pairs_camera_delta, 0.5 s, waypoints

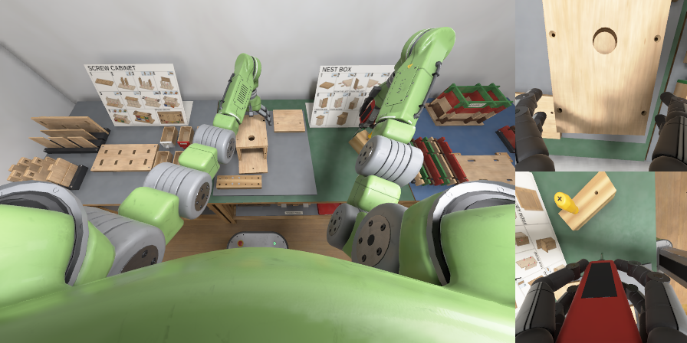R 415 -197 650, 1 41 91, -18 90 -41, 34, tips 19 -24 146, 18 26 145, -18 27 146, -18 -23 145. L -31 -229 806, 1 49 87, -100 7 -3, 126, tips 18 89 137, 18 -89 137, -18 -89 137, -18 89 136. Base. Head 0 65. Camera 788, 0 -42 -91

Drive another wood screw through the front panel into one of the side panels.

R: position x=+0 y=+0 z=-1 grip=-15 thumb thumb_x=-1 thumb_y=+39 thumb_z=-21 index index_x=+1 index_y=-53 index_z=-35 middle middle_x=+0 middle_y=-54 middle_z=-35 ring ring_x=+0 ring_y=+50 ring_z=-33 | L: position x=-4 y=-11 z=-29 rotation rx=+0.5 ry=+0.0 rz=+0.0 grip=-1 thumb thumb_x=+0 thumb_y=+0 thumb_z=+0 index index_x=+0 index_y=-1 index_z=-1 middle middle_x=+0 middle_y=-1 middle_z=-1 ring ring_x=+0 ring_y=+1 ring_z=+0 | base forward=+0 left=+0 turn_left=+0.0
